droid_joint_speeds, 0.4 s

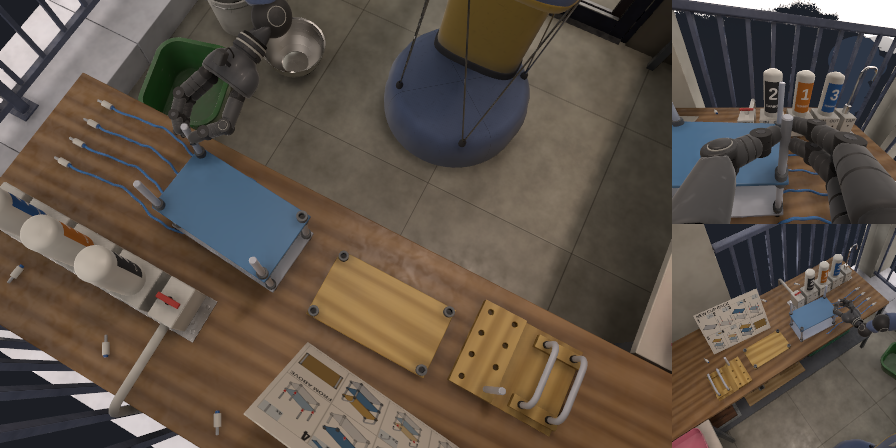R joints 109 62 -117 123 -30 -62 -141, 888 -367 245, 94 -16 -28, -16 -99 2, 6, tips 0 -13 175, 15 15 177, -15 16 178. Torso joints 532. Base. Camera 1143 88 1112, -25 -14 -96, -48 88 0

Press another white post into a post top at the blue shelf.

[0.04, 0.00, 0.07, 0.02, -0.20, 0.03, 0.14, 0.94, 0.000, -0.078, 0.041, 0.000, 0.064, 0.028, 0.000, 0.068, 0.028, 0.000, 0.000, 0.000, 0.000]
